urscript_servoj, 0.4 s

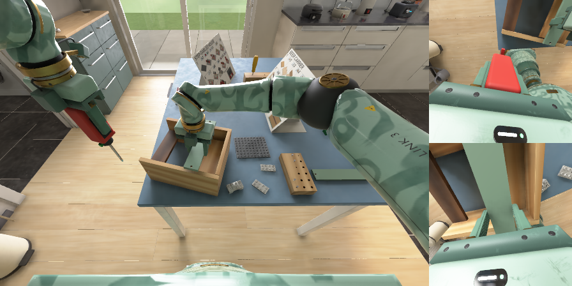R joints 93 -3 -106 69 -113 90 -120, 475 59 177, 0 -1 -100, -25 -97 1, 49. L joints 119 61 -100 117 143 -116 78, 404 280 364, 1 0 -100, -28 -96 -1, 42. Torso joints 376. Base. Head 0 50. Camera 131 0 629, 64 0 -77, 0 -100 0
servoj([1.6298, -0.0567, -1.8423, 1.2109, -1.9684, 1.5699, -2.0912]) # right
rq_move(141) # right
servoj([2.0747, 1.0605, -1.7431, 2.0430, 2.5014, -2.0244, 1.3646]) # left
rq_move(158) # left
set_torso([0.376])
set_base([0.000, 0.000, 0.0000])
set_head([-0.0014, 0.8737])

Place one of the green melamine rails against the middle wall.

servoj([1.6179, -0.0527, -1.8469, 1.2131, -1.9768, 1.5554, -2.0812]) # right
rq_move(164) # right
servoj([2.0771, 1.0601, -1.7429, 2.0431, 2.5043, -2.0262, 1.3659]) # left
rq_move(181) # left
set_base([0.000, 0.000, 0.0001])
